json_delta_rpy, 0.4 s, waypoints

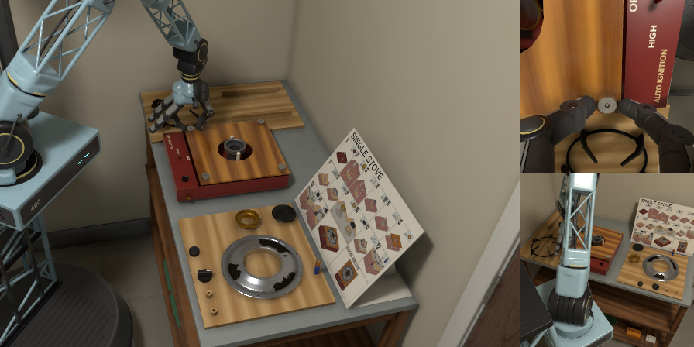R 306 534 102, 1 0 -100, -84 -55 0, 27, tips 0 -26 176, 30 125 157, 0 24 178, -30 125 157. Base. Camera 999 -851 1247, -23 72 -65, 93 37 8

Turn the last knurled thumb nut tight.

{"arm": {"rotation": {"roll": 0.0, "pitch": 0.0, "yaw": -17.6}, "grip": 0.03, "thumb": {"thumb_x": 0.0, "thumb_y": 4.1, "thumb_z": 0.0}, "index": {"index_x": 0.0, "index_y": -0.7, "index_z": 0.3}, "middle": {"middle_x": 0.0, "middle_y": -3.6, "middle_z": 0.3}, "ring": {"ring_x": 0.0, "ring_y": -0.1, "ring_z": 0.8}}}
